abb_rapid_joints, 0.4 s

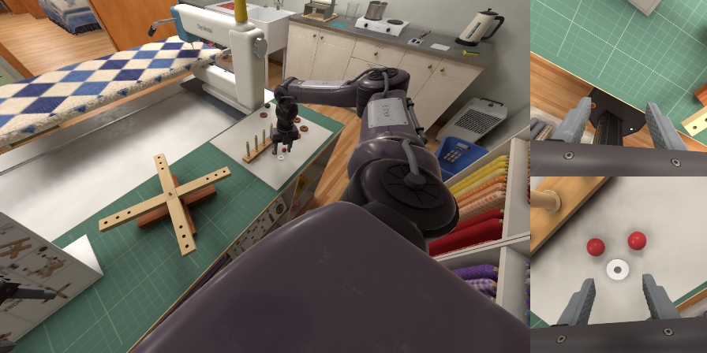R joints 87 68 -109 72 -70 6 125, 470 -510 63, 0 0 -100, -50 -86 0, 54. L joints 141 60 -129 128 -82 22 1, 379 263 265, 0 0 -100, 50 -86 0, 62. Torso joints 777. Base. Head -44 54. Camera 108 -52 658, 42 -41 -81, -69 -72 0
T_ROB_R: MoveAbsJ [87.5,68.5,-108.7,72.3,-69.5,5.6,125.2], vmax, fine, tool0;
T_ROB_R: g_MoveTo 53.9;
T_ROB_L: MoveAbsJ [140.6,60.5,-128.7,127.8,-81.9,22.0,1.0], vmax, fine, tool0;
T_ROB_L: g_MoveTo 62.4;
Set_torso [776.9];
Set_base [0.0,0.0,0.0];
Set_head [-43.8,54.1];

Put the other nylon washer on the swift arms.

T_ROB_R: MoveAbsJ [84.7,65.5,-112.9,69.4,-62.9,7.6,126.3], vmax, fine, tool0;
T_ROB_R: g_MoveTo 53.8;
T_ROB_L: MoveAbsJ [140.6,60.5,-128.6,127.8,-81.9,22.1,1.0], vmax, fine, tool0;
